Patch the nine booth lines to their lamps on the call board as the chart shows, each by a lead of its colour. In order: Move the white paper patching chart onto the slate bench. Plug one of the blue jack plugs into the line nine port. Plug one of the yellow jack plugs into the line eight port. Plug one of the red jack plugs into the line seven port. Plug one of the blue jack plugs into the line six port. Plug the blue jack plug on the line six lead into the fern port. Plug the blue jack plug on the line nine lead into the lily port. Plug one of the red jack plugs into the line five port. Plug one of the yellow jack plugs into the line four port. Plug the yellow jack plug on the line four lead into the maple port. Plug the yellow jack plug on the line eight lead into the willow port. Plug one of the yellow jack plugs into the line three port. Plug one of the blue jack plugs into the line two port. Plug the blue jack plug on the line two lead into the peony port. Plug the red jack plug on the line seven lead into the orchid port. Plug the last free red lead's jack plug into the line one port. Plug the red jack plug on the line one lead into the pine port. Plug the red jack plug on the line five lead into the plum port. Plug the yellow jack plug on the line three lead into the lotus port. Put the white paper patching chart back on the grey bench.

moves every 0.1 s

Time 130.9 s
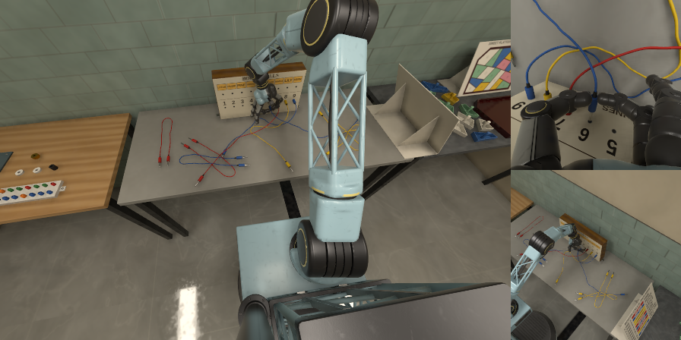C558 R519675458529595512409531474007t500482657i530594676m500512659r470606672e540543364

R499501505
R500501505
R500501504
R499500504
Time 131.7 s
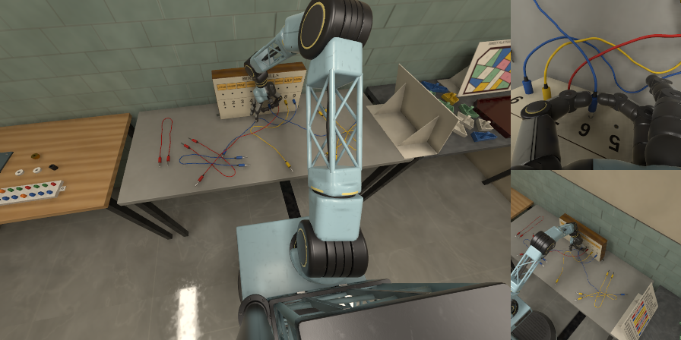C558 R519675462529595512409531474007t500482657i530594676m500512659r470606672e539545366

R499500506
R499500505t500512493m500482490
R499500503
hold
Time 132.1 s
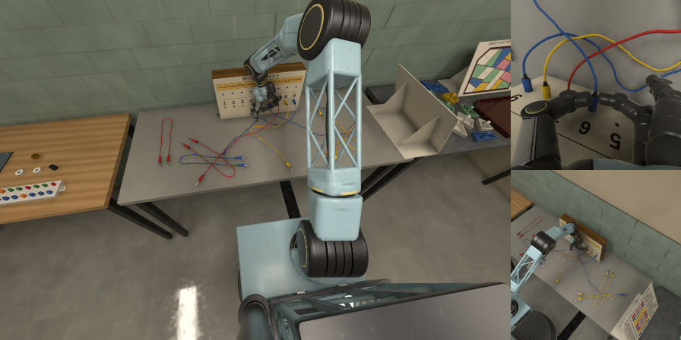C558 R518675463529595513409531474007t500482656i530594676m500512660r470606672e539546367

hold
R500500501t500509495m500485492
R500500500t500503499m500495498
R501501499503498501500t500499500m500499500
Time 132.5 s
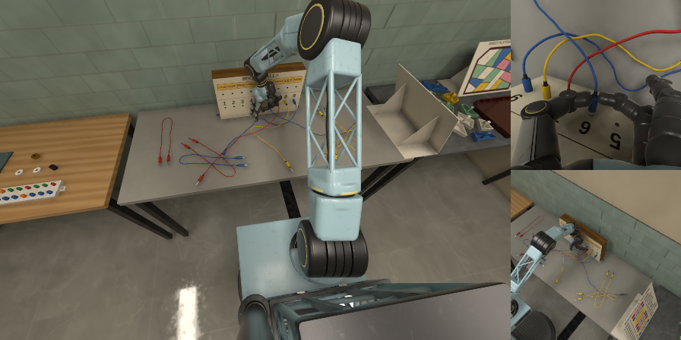C558 R518675463528595513409531474008t500481657i530594676m500513660r470606672e539546367

R502501497506496502500m500500499
R502502496506496502500t500499500m500500499
R502504496505496502500t500499500m500501500
Rt500497500i500502499m500503500r500501499
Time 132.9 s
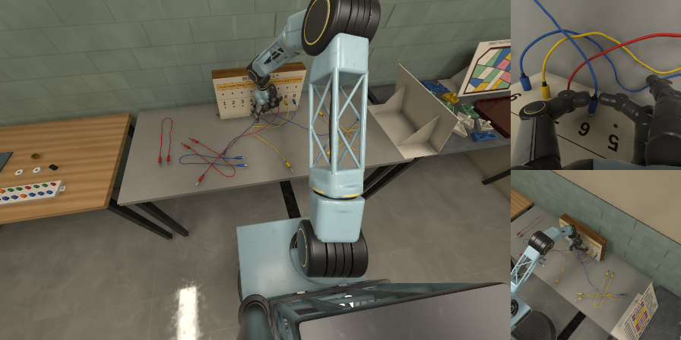C558 R519676462525594522409531471011t500480656i530594676m500514660r470606672e540542363

R501502498501499501500t500496500m500505500
Rt500496500m500504500
Rt500498500i500503499m500502500r500502499
Rt500503501i500529482m500498500r500519486
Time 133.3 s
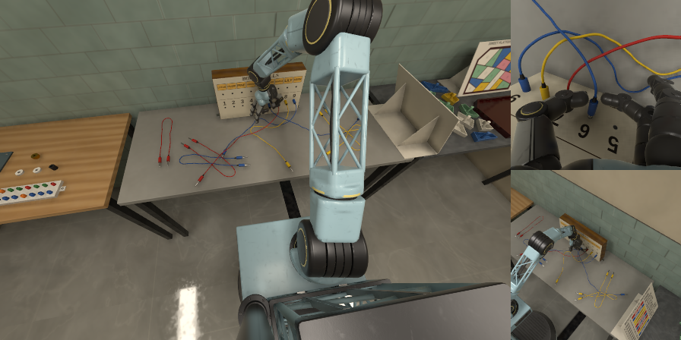C558 R519676462524594523409530471019t500476656i530597675m500518660r470608670e540541363

Rt500506501m500495500
hold
Rt500505501m500495500
Rt500499500m500495500
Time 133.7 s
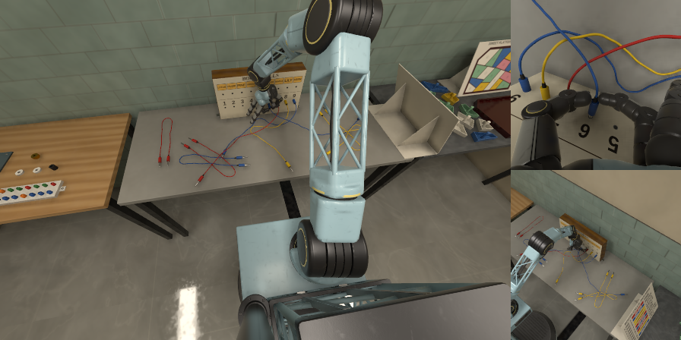C558 R519676462524594523409530471009t500481658i530624658m500514660r470624657e540541363

Rt500499500m500499500
Rt500504497i500498501m500491495r500497503
R500500501t500511494i500495504m500484489r500493506
Rt500514492i500492507m500479485
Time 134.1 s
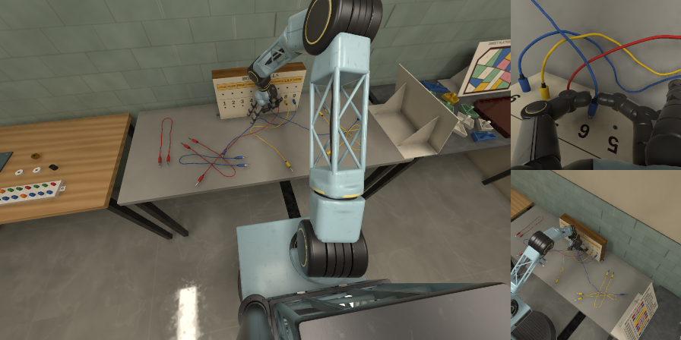C558 R519676462524594522409530471006t500482657i530621660m500510659r470621661e540541363

Rt500515492i500492506m500479486r500492506
Rt500514493i500492506r500492506
Ri500491507m500480488r500492506
R499499502i500496503r500492505
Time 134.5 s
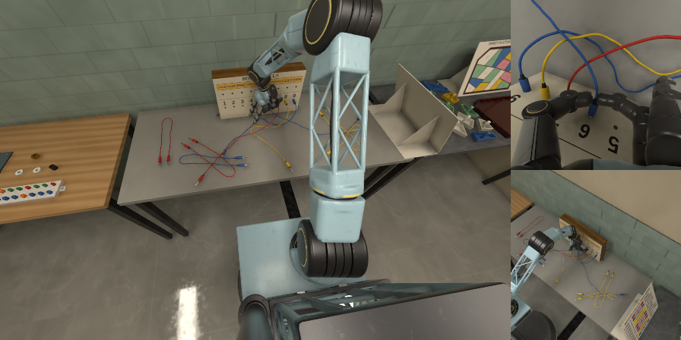C558 R519676462524594523409530471004t500483656i530608670m500510658r470612667e540541363

R499499504r500492505
R498500506m500479487r500492505
R498500508i500499500r500492505
R498500509
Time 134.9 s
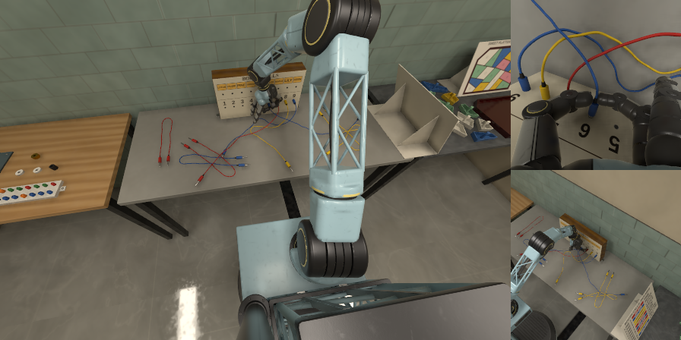C558 R519676463525594522409530471004t500483656i530607671m500510658r470602673e540542364

R498499511
R498500510i500496502
R498499509i500493504
R497499509
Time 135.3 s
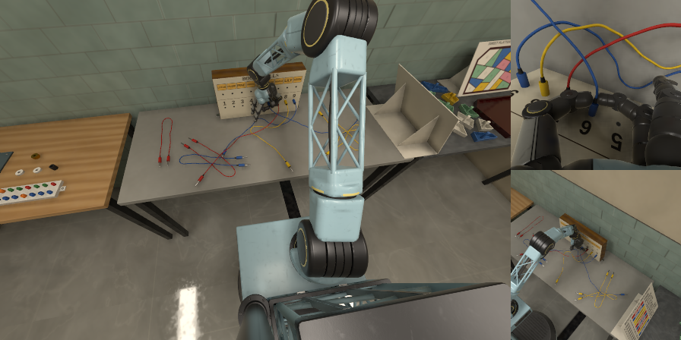C558 R519676466525594522409530471004t500483656i530603673m500510658r470600675e540544365

R497499510501501500500i500494503
R497499512
R497499515501501500500
R500501501500500500500i500497501
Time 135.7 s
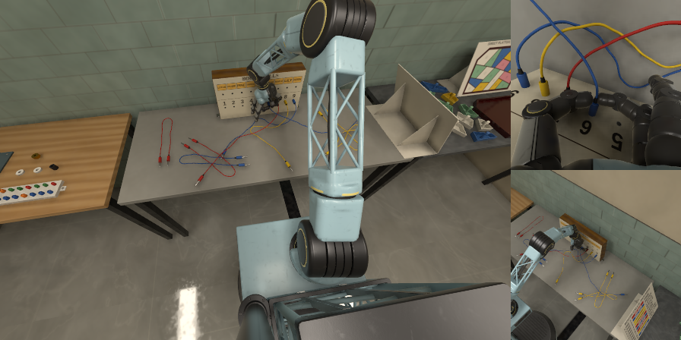C558 R519676466525594523409531472004t500483656i530598675m500511658r470600675e539544366

hold
hold
Ri500498501
R499501503
Ri500499500m500479488
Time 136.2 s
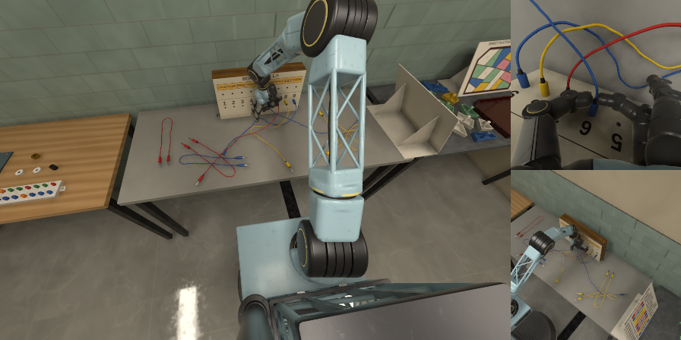C558 R519676465525594523409531472004t500483656i530595676m500510658r470600675e540543365

R499501502t500508496i500507496m500487492r500506496
R499501501t500498500i500519490m500501499r500513492
Rt500492502i500522487m500512501r500522484
Rt500491503m500514502r500519486
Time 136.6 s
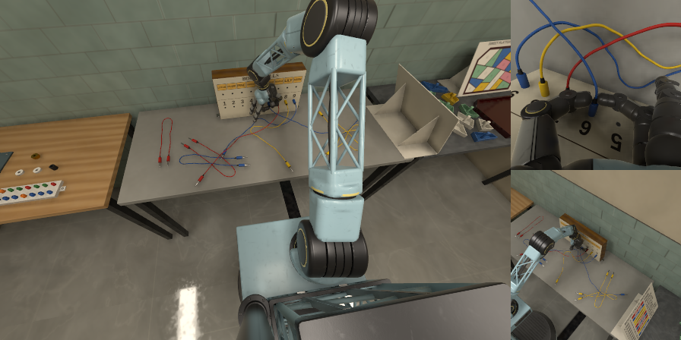C558 R519676465525594523409531472008t500481657i530612668m500512658r470611668e539543365

Rt500491502i500509493m500515502r500513490
R501499500t500492502i500508493m500507501r500507495
R503492496i500508493m500501500
R506484492499500501500
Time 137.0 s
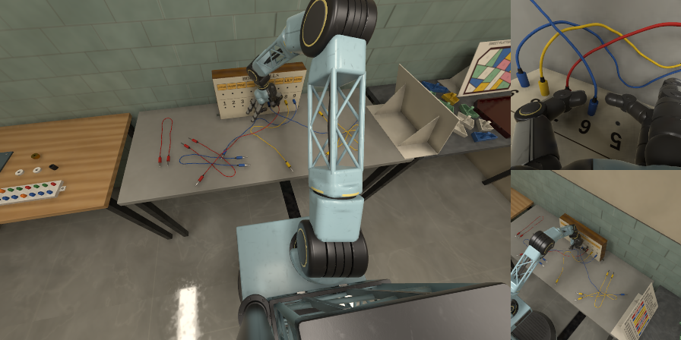C558 R519676465525594523409531472030t500472659i530617664m500525660r470625657e540542364

R518478489499501502500t500500499i500505496
R534479491498502504500t500503499i500506495m500499500
R551484495497503505500
R564489499496505506500i500505496
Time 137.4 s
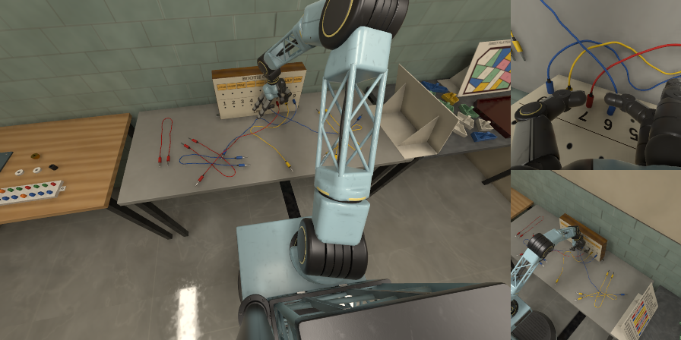C558 R531667461521596521407526474028t500473658i530620661m500524660r470624658e549536358

R570492500497506506500i500505496
R571493501497507506500
R570494500497509505500
R570497500498511505500
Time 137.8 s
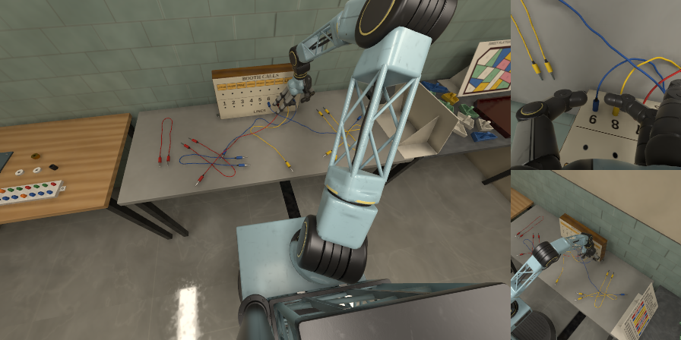C558 R560664461515598514403518482027t500474658i530623659m500524660r470624658e567536355

R570501500498512504500i500502498e539509496
R570504500498512504500
R570507501499514504500
R570510501499515504500i500503497
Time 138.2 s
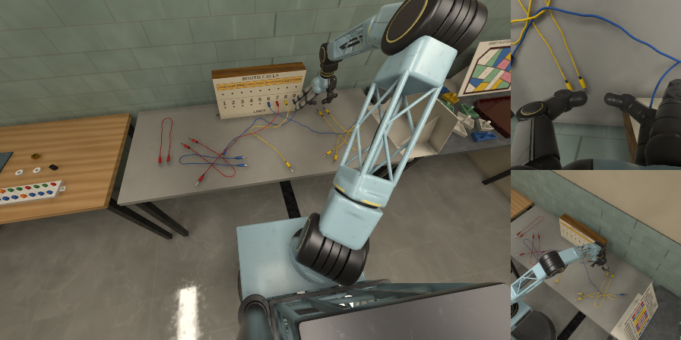C558 R589666461511599510401511500026t500474658i530623659m500524660r470624658e582541354

R569512502500516504500
R569515503500516505500
R569515503500516505500
R569515502500517504500
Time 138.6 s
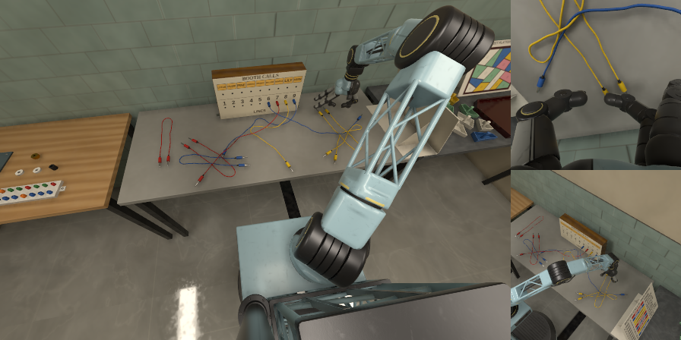C558 R618671462506600507403504523026t500474658i530622659m500524660r470624658e596551355

R568516502501517504500
R565517503501516505500
R558518502501514504500
R547520501501511503500
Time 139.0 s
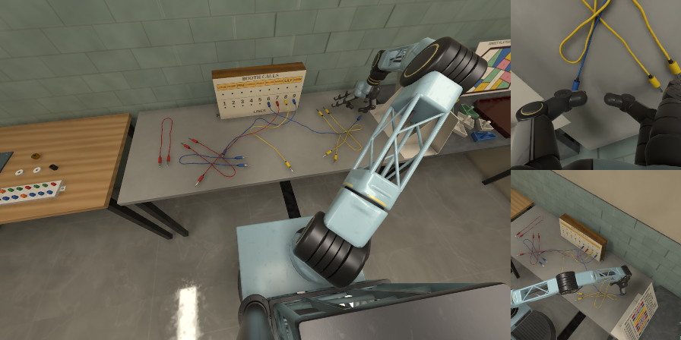C558 R645678462500600507411497545026t500474658i530622659m500524660r470624658e609565357

R528519501502507502500
R514516500501504501500
R505509500
R501504500
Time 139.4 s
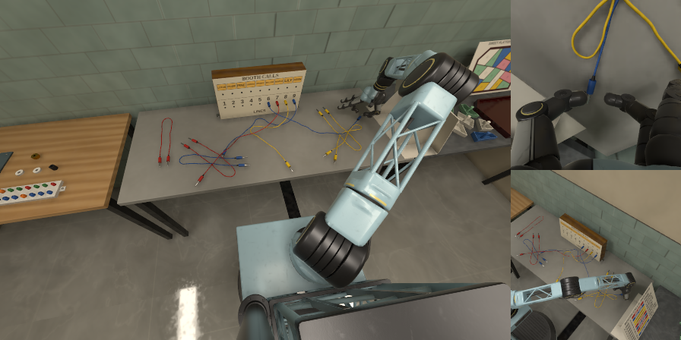C558 R653685462498600507414494551026t500474658i530622659m500524660r470624658e613572358

hold
hold
hold
R499500496501501499500
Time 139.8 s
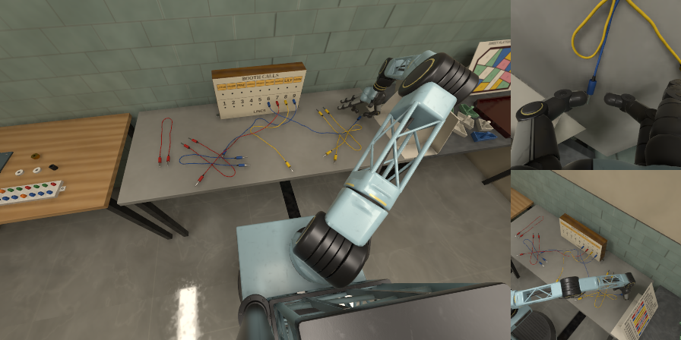C558 R653685462499600508414495551026t500474658i530622659m500524660r470624658e613572359

R498502492
R498507492
R499512495501500500500
R499517498
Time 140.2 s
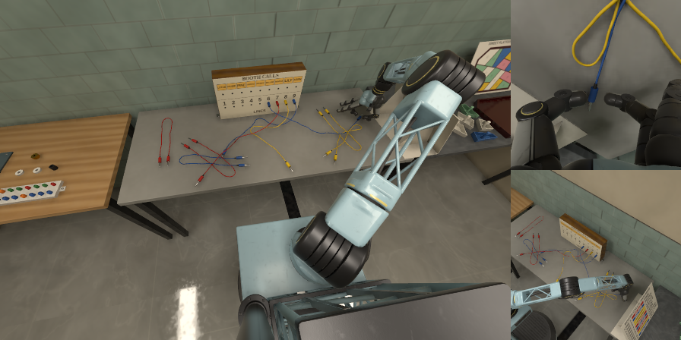C558 R653689459499600509415495552026t500474658i530622659m500524660r470624658e614570357

R500516498
R500513499
R500509500
R500504500
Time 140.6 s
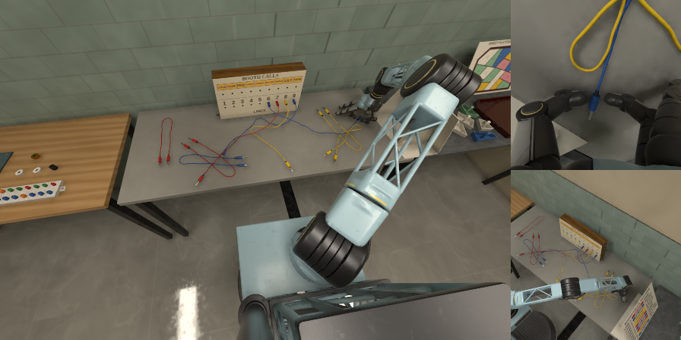C558 R653694460499600509414495552026t500474658i530622659m500524660r470624658e614572358

R499503500
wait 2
Rt500501501i500502498m500499500
R498502499t500504501m500495500
hold
Rm500495500
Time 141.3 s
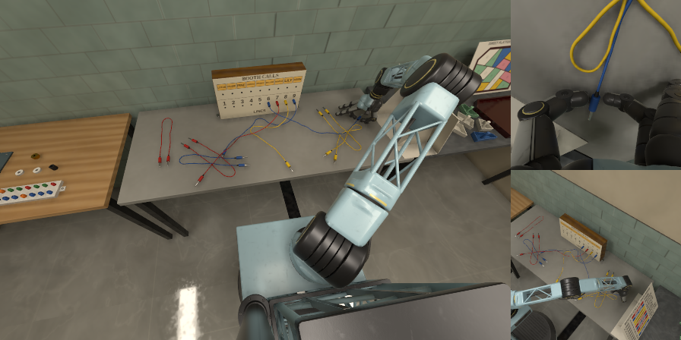C558 R653694459500600509414495552020t500477657i530621660m500520660r470624658e614572358

Rt500503501m500495500
Rm500495500
Rt500503500m500495500
Rt500503500m500495500
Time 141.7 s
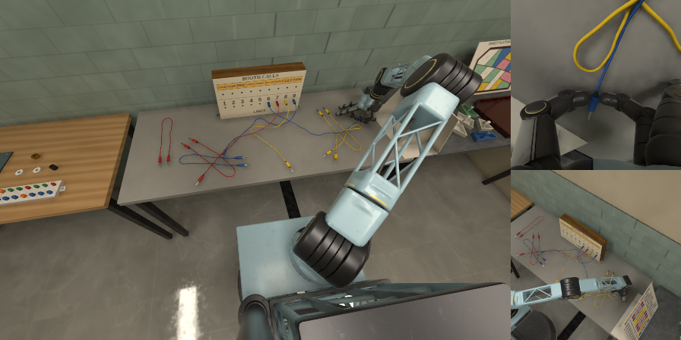C558 R653694459500600509414495552012t500480658i530621660m500515660r470624658e614572358

Rt500499500m500499500
Rt500503498i500501499m500493496r500499501
R499500500t500508496i500498502m500486491r500496504
R499496500t500511494i500494505m500481488r500492507
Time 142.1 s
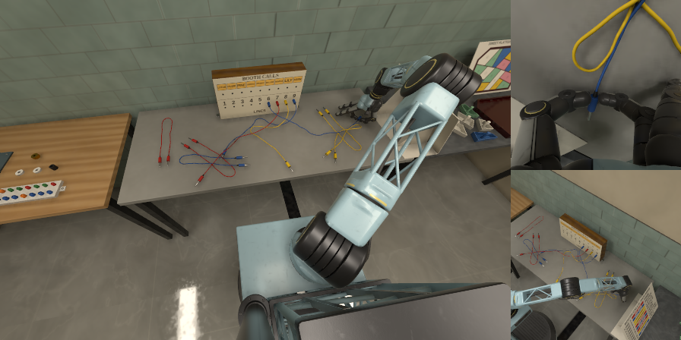C558 R653694459500600509414495552009t500481657i530620661m500513659r470623659e614572358

R500492500i500492506r500491507
R500489500t500512494i500491506m500482490r500492506
R500486500i500493505m500482490r500492506
R500483500i500492505r500492505
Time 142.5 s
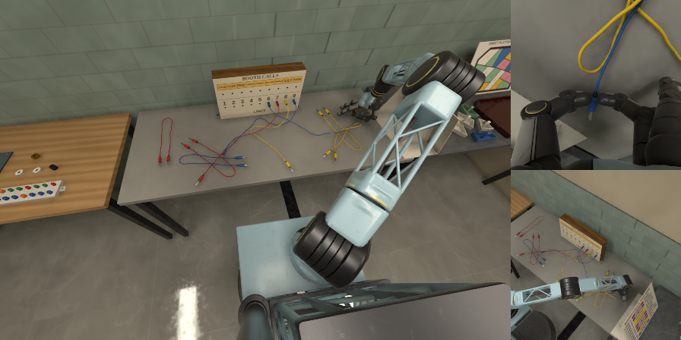C558 R652690459499600509414495552007t500482657i530611668m500512659r470613667e614570357

R500481500t500512494i500492505m500481489r500492505
R500483500r500496503
R500490500i500495503r500495503
Ri500496502
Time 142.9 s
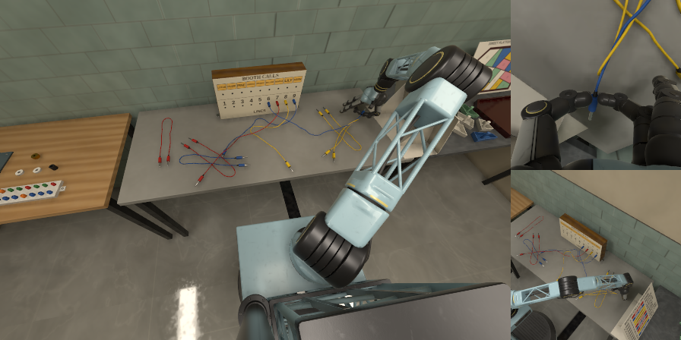C558 R653683459499600509414495552007t500482657i530603673m500512659r470607671e613567356

Rr500501499
hold
Ri500497501
R498495499
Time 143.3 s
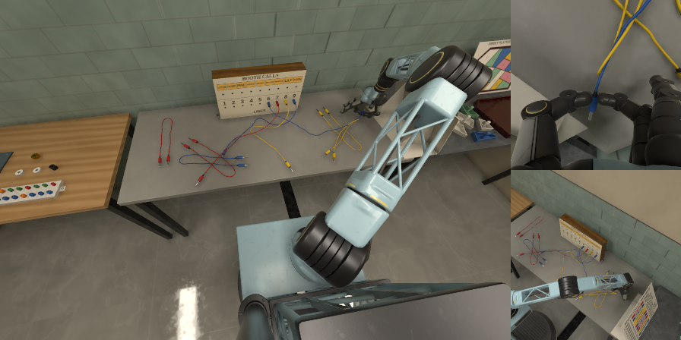C558 R653683459499600509414495552007t500482657i530600674m500512659r470602674e613567356

R497486497500499499500
R491472492501497497500i500496501e498475484
R484460484502493495500e492459474
R479452478503491493500e484448468
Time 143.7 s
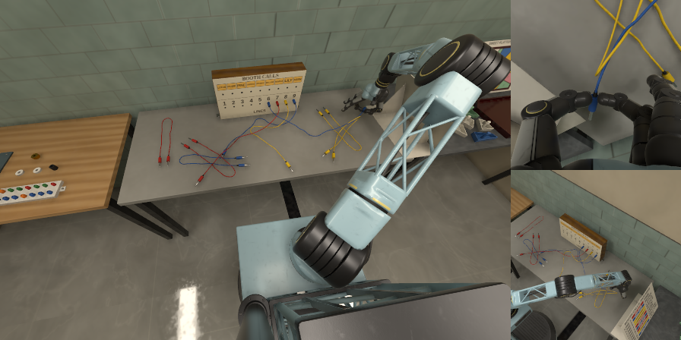C558 R649674456503599511412497547007t500482657i530595676m500512659r470603673e611557349

R475448477504490493500e478445466
R475447476504489494500
R477445475503488494500
R476444476503488494500
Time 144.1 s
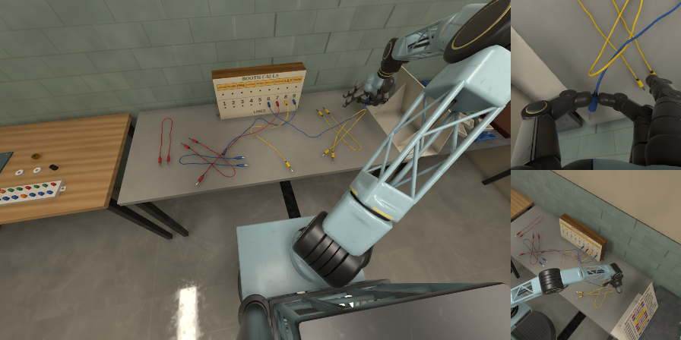C558 R639652446511598518406505533007t500482657i530594676m500512659r470603673e601535334

R469446479503490495500
R462451482502492497500
R450461489501494499500
R441473497499496499500
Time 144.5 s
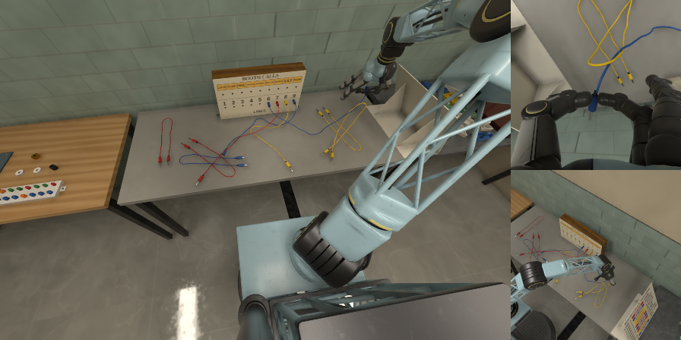C558 R624632439514596524403509521007t500482657i530594676m500512659r470603673e588519320

R435489504497495499500
R435503510495492498500
R439518516494489496500
R441528519493486494500
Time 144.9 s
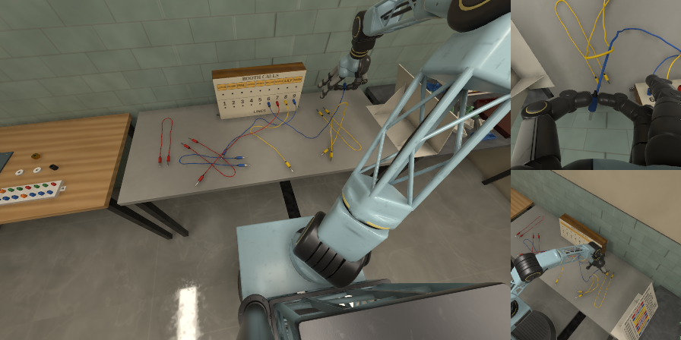C558 R597631442516597520401514510007t500482657i530594676m500512659r470603673e578517324

R441532520492485493500e488518537
R441531519493484493500
R441530518494484492500
R443529517494485492500
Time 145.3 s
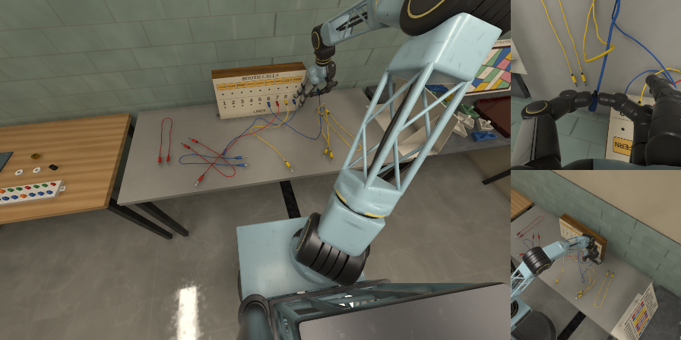C558 R573644450522597514404524486007t500482657i530594676m500512659r470603673e571524339

R451525518496488493500
R464520519498491495500
R479512518499495497500
R490506516
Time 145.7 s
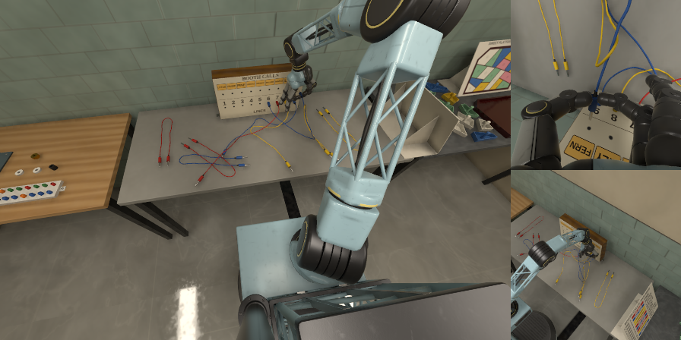C558 R557653458528595513409531472007t500482657i530594676m500512659r470603673e564532351

R498502510
hold
hold
hold
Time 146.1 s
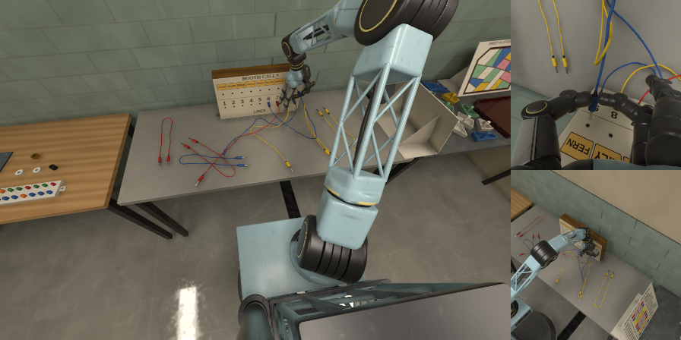C558 R557653461528595513409531472007t500482657i530594676m500512659r470603673e563534353

R500500500
hold
hold
hold
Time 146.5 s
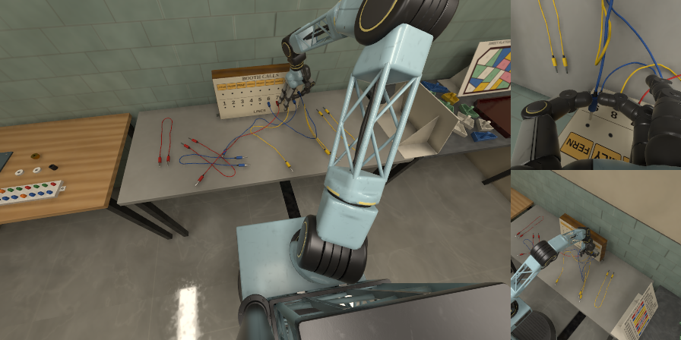C558 R557654461528595513409531472007t500482657i530594676m500512659r470603673e563534353

hold
R500499502
R500499504501501500500
R499499505501502500500
R499500504
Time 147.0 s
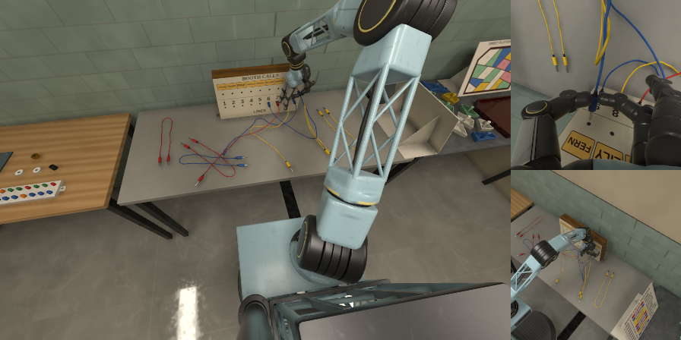C558 R557653462528595513409531473007t500482657i530594676m500512659r470603673e563534354

R499500504
R500500504
R499499504
R499500504
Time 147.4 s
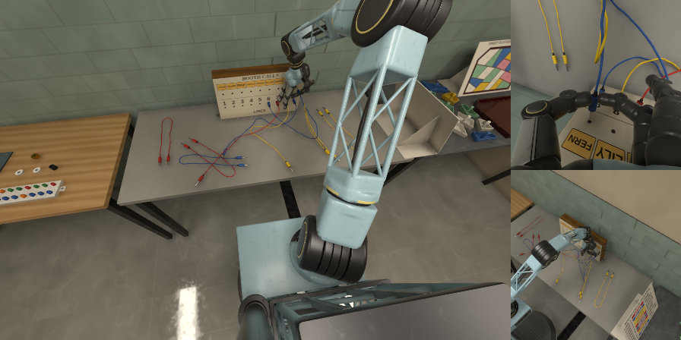C558 R556653464528595513409531473007t500482657i530594676m500512659r470603673e562535355

R499500504
R500501504
R499502504
R499502504
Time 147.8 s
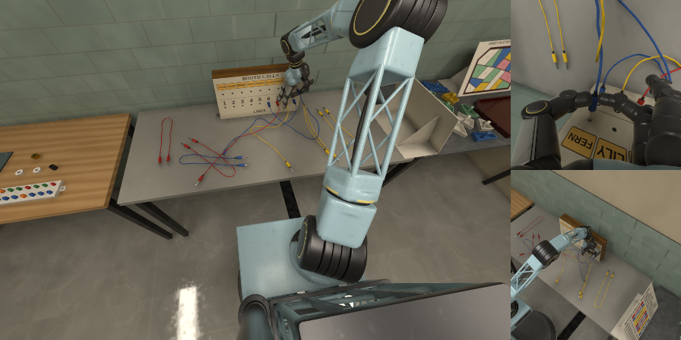C558 R556654465528595513409531473007t500482657i530594676m500512659r470603673e562537356

R499501505
R499499505
R499499505
R499499506
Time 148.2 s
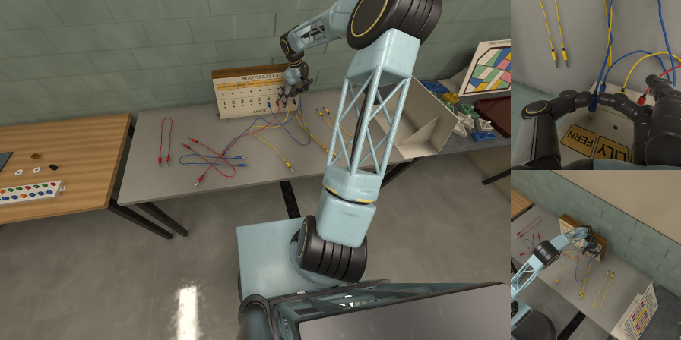C558 R556654467528595513409531474007t500482657i530594676m500512659r470603673e562538358

R499500506
R498500507
R498500507
hold
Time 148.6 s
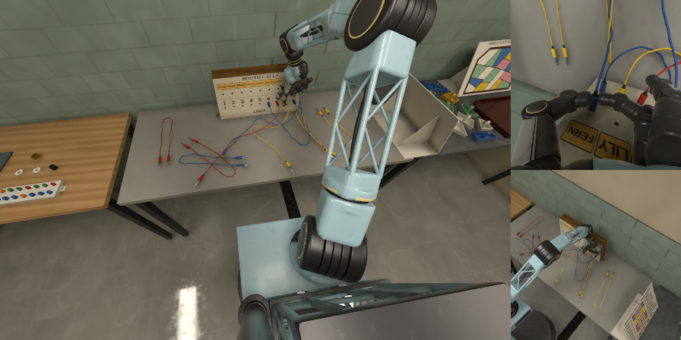C558 R555654470528595513409531473007t500482657i530594676m500512659r470603673e562539359

hold
R500500500
hold
hold
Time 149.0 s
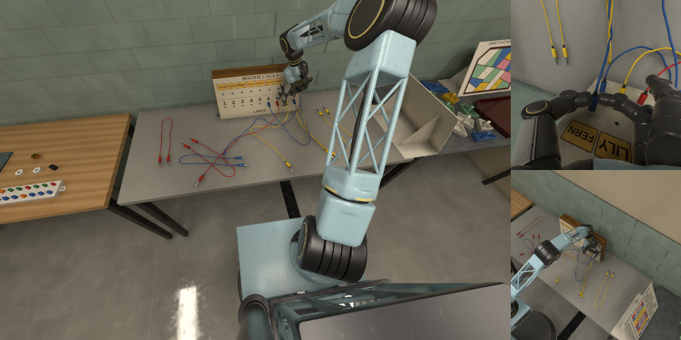C558 R555653469528595513409531474007t500482657i530594676m500512659r470603673e562539359

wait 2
R500501499t500506497m500490495r500502499
R500501499501499500500t500500499m500499500r500501500
R501501497503498501500t500499500m500501500
R502502496505497502500
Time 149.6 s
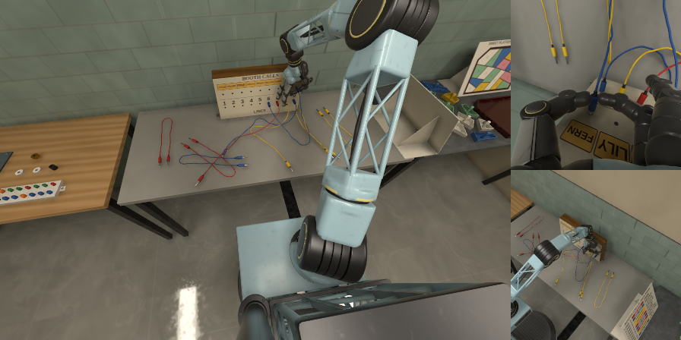C558 R555654469528595516409531473010t500480657i530594676m500513660r470603673e562538358

R503503495505496502500t500499500r500499500
R502503496505497502500i500502499m500501500r500500501
R501503497503498501500t500496500i500504498m500504500r500501500
R500501499t500496500
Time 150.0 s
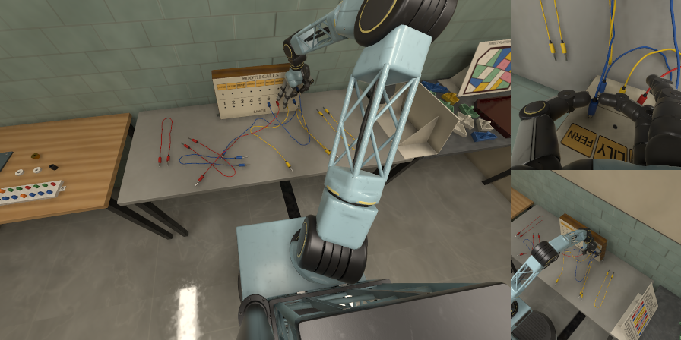C558 R556655468525594523409531471013t500479657i530595675m500515660r470603674e564535354

Rr500503498
Rt500499500i500509496m500502500r500510494
Rt500504501i500527482m500498500r500523483
Rt500507501i500526483m500495500
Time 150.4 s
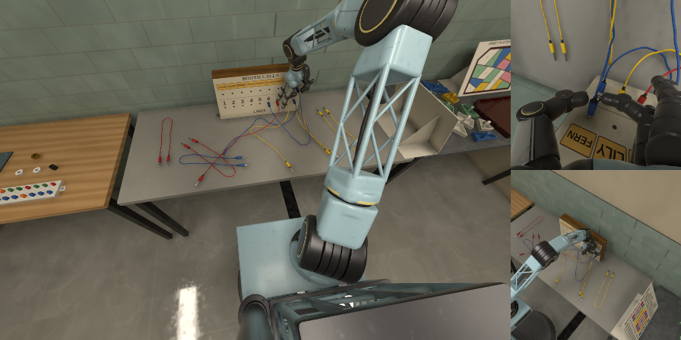C558 R556655468525594523409531471018t500477657i530606670m500518660r470609670e564534354

Rt500506501r500516487
Rt500501500m500495500
Rt500498500m500495500
Rm500495500
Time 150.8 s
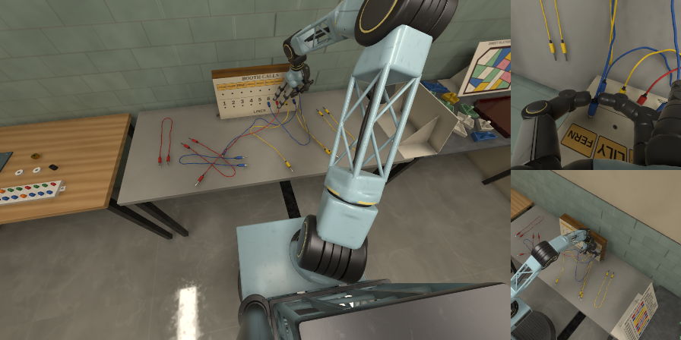C558 R556655468525594523409531471009t500480658i530625657m500512660r470624657e564535354

Rt500502499i500499501m500497499
Rt500507497i500494505m500493495r500494505
Rt500508496i500493506m500491494r500493506
R500500501t500509496i500493506m500490494r500493506
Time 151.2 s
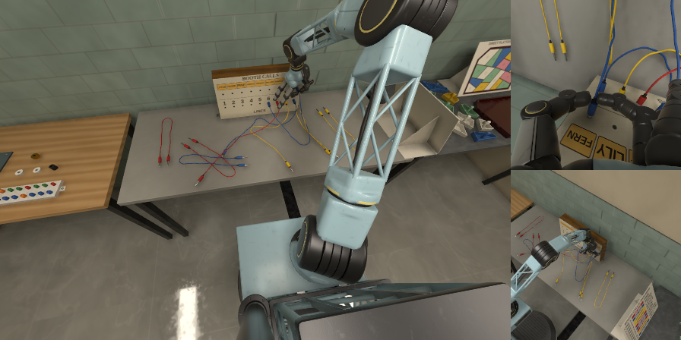C558 R556655468525594523409531471006t500481657i530621660m500510659r470621660e564534354

Ri500492506r500492506
Rt500507497i500492506r500492506
R499499502t500508496i500492506m500488493r500492506
R499499504t500510495i500492505m500486492r500492505
